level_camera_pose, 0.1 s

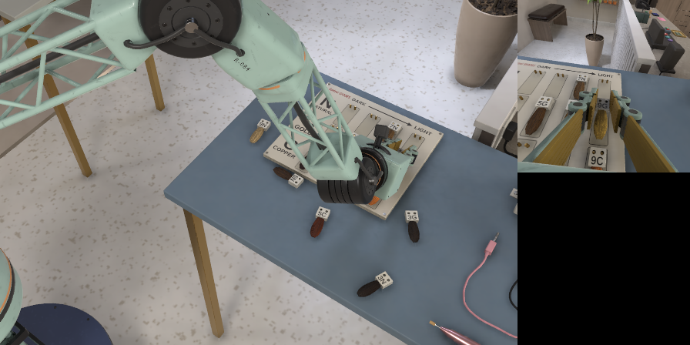R 293 1021 862, 48 56 67, 81 0 -58, 24. Camera 1082, -3 78 62, 100 3 0
R573755465548556567581500442024

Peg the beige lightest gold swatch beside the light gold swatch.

R573757465548556568581500442000
